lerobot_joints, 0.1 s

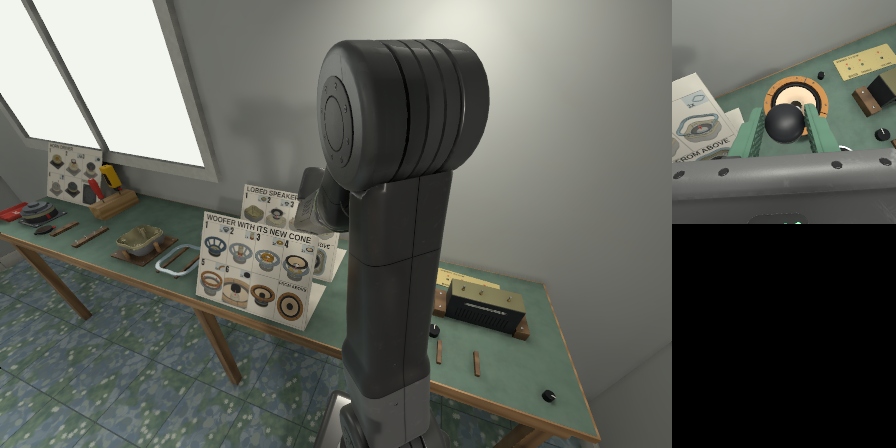R joints -41 19 108 -63 47 -76, 521 174 340, 68 -26 -68, -35 -94 1, 41. Torso joints 500. Base. Camera -87 30 758, 76 27 -59, 34 -94 0
{"j1.pos": -41.5, "j2.pos": 19.0, "j3.pos": 108.2, "j4.pos": -62.6, "j5.pos": 46.8, "j6.pos": -75.6, "grip.pos": 38, "t1.pos": 500.5, "forward.pos": 0.0, "left.pos": 0.0, "turn_left.pos": 0.0}

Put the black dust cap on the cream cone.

{"j1.pos": -41.5, "j2.pos": 19.0, "j3.pos": 108.2, "j4.pos": -62.6, "j5.pos": 46.8, "j6.pos": -75.5, "grip.pos": 29, "t1.pos": 500.5, "forward.pos": 1.2, "left.pos": -25.1, "turn_left.pos": 0.0}
